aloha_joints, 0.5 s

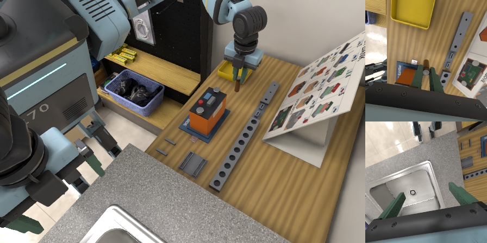R joints 136 26 -85 93 -67 103 -109, 461 -101 328, 0 0 -100, 0 100 0, 110. L joints -18 105 33 100 100 -80 -66, 436 504 129, 0 0 -100, 99 11 0, 17. Torso joints 441. Base. Camera 701 -58 692, -42 42 -80, 76 65 -6
[-0.316, 1.826, 0.577, 1.744, 1.741, -1.388, -1.148, 0.15, 2.381, 0.457, -1.491, 1.631, -1.174, 1.799, -1.905, 1.00, 0.441, 0.000, 0.000, 0.000]

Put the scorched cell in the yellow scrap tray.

[-0.115, 1.446, 0.601, 1.684, 1.471, -1.669, -1.416, 0.07, 2.381, 0.457, -1.491, 1.630, -1.174, 1.800, -1.906, 1.00, 0.441, 0.000, 0.000, 0.000]
